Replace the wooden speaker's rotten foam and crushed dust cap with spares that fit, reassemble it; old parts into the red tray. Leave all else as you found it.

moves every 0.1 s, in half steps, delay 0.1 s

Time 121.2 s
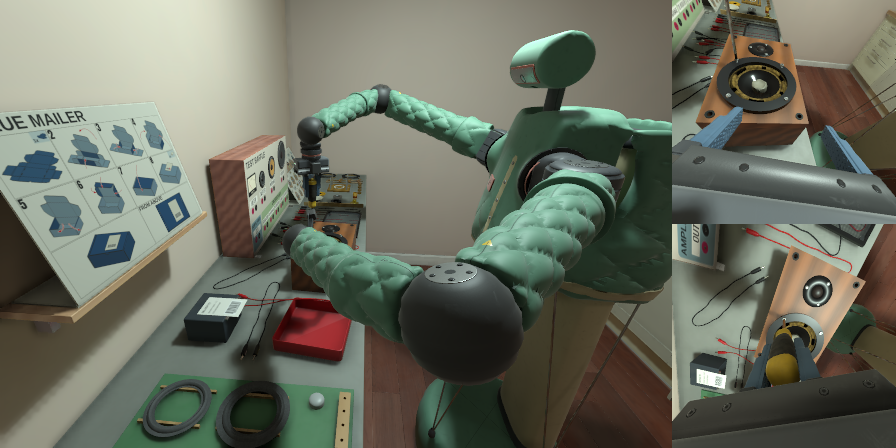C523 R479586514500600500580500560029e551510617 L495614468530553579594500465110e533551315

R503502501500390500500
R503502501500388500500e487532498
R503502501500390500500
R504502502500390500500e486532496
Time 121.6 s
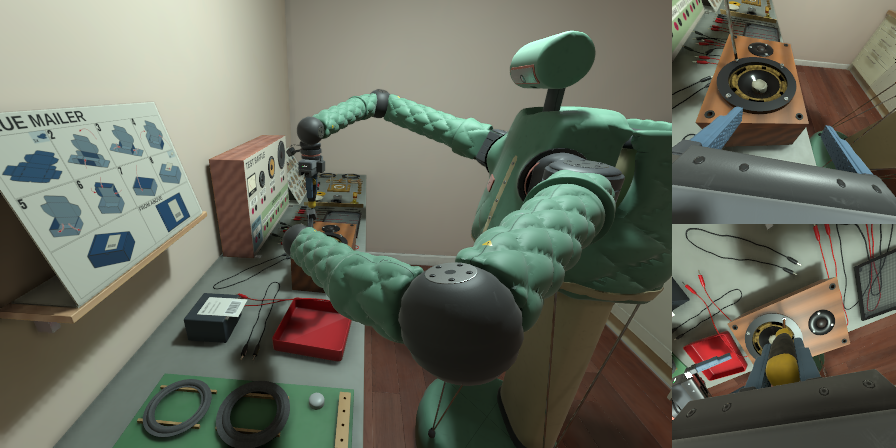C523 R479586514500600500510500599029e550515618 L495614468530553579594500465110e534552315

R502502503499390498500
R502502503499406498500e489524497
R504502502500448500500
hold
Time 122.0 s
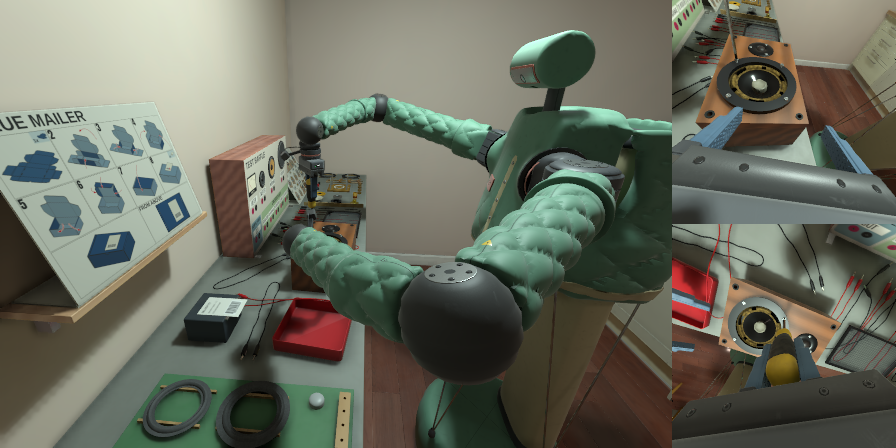C523 R479586514500600500450500587029e549518619 L495614468530553579594500465110e533551315

hold
hold
R502494503
R502486503
R504486502
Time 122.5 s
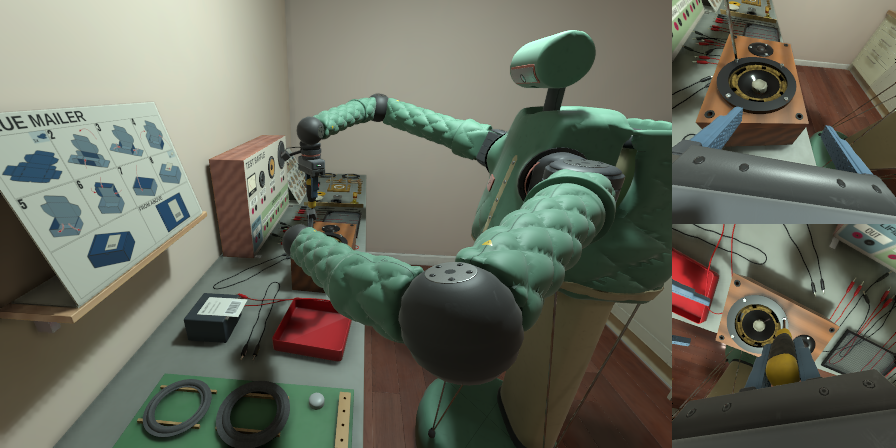C523 R479585514500600500449500586029e549518619 L495615468530553579594500465110e533551315

R504492500500506500500
R503494501500546500500
R502496503500588500500e494492490
R502498503498608501500
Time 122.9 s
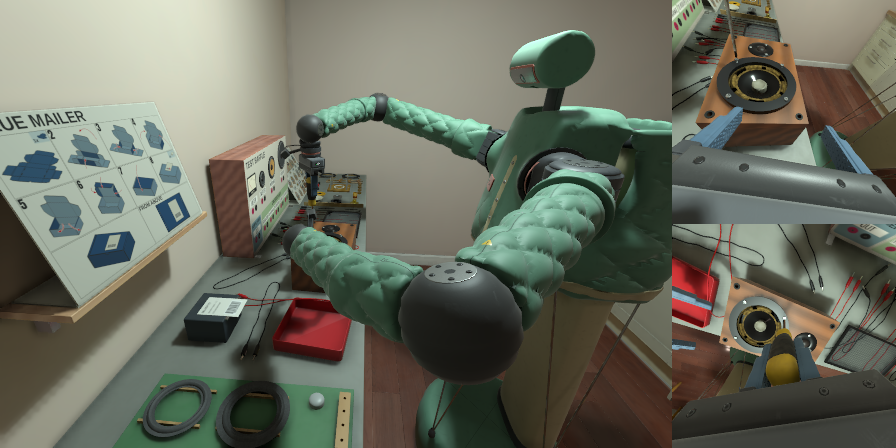C523 R479584514501600500462500593029e549517619 L495614468530553579594500465110e534551315

R503496501498610501500e497484490
R504496502500610500500
R504496502500610500500e494484485
R503498501500608500500
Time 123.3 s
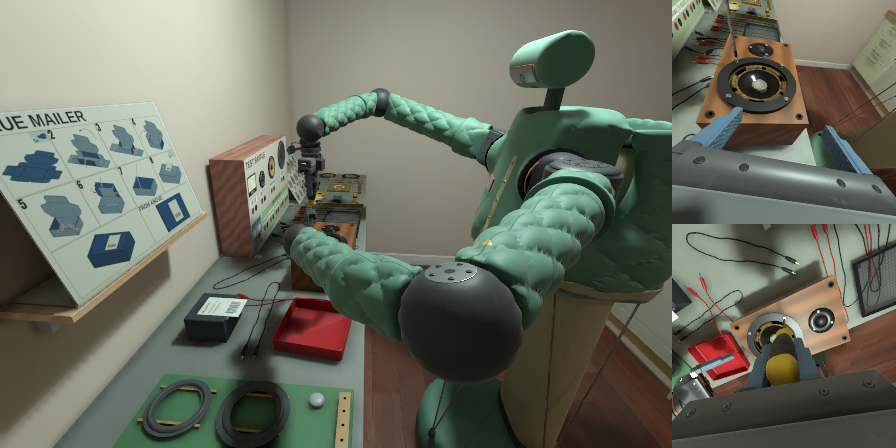C523 R479584514500600500552500585029e551511618 L495614468530553579594500465110e534551315

R501496502501610502500e495484487
R502496503501608502500
R504496502498610501500e496480486
R504498502498610501500
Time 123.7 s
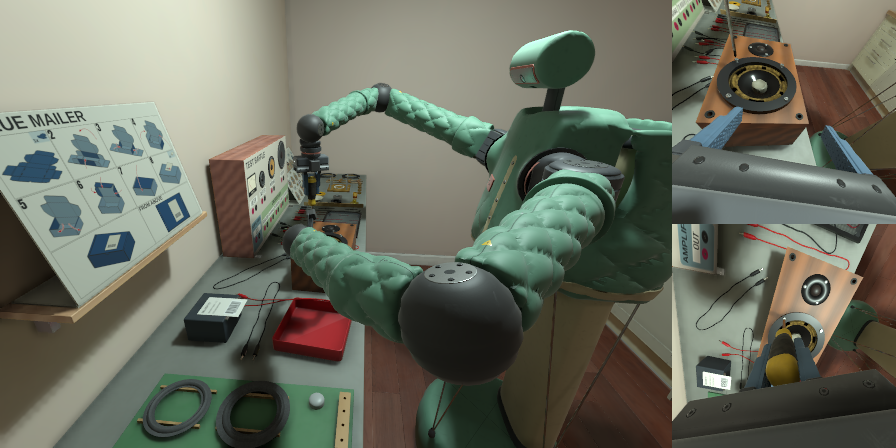C523 R479584514500600500598500518029e552505616 L495614468530553579594500465110e534551315

R504496502500610500500e494480482
R504496502500612500500
R503496501501610502500e495474480
R503498501500610500500
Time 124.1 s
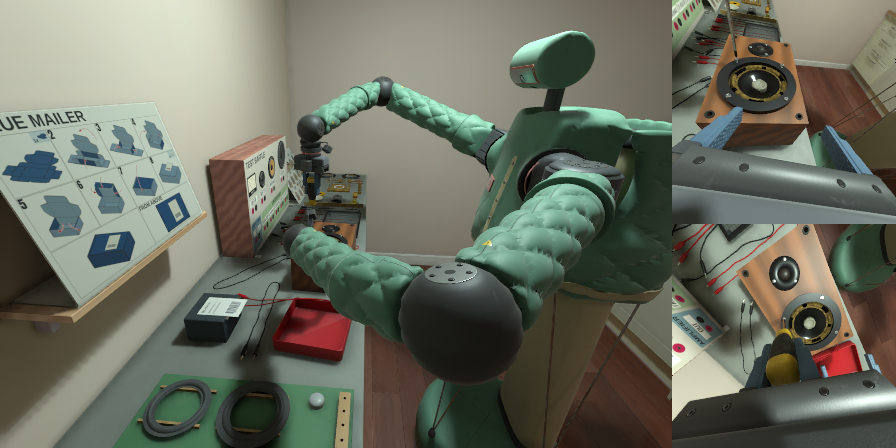C523 R480584514499600500580500439029e553499614 L495614468530553579594500465110e534552315

R503496501500612500500
R504496502500608500500e496472477
R504496502501610502500
R503496501501610502500
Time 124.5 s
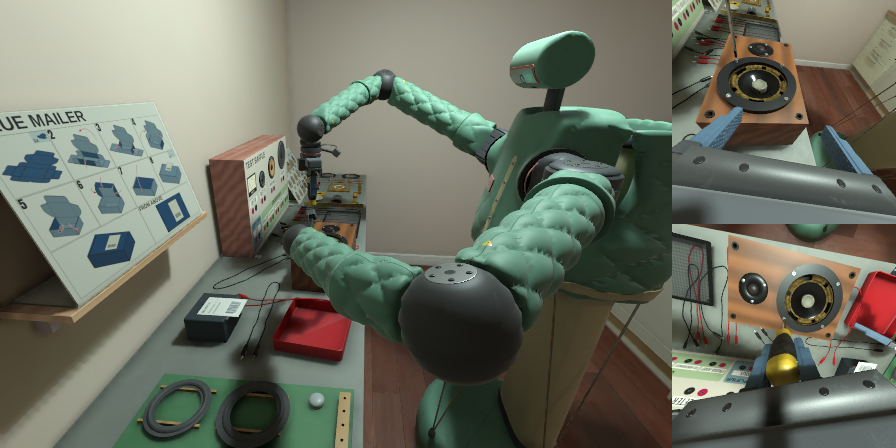C523 R480584514500600500508500400029e554491610 L495614468530553579594500465110e534551315

R503498501500610500500e494474474
R501496502500612500500
R502496503500614500500
R503498501500608500500e495470468
